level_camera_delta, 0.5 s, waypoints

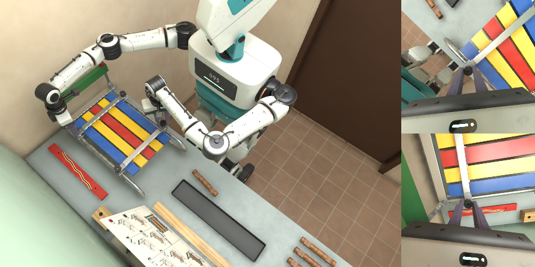R -520 1093 600, 0 100 0, 56 0 -83, 27. L -147 1093 641, 0 100 0, -96 0 -27, 27. Base. Camera 1255, 1 88 47, 100 -2 0

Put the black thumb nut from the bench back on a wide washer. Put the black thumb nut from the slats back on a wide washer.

R502502501500500500490 L501503499500500500490
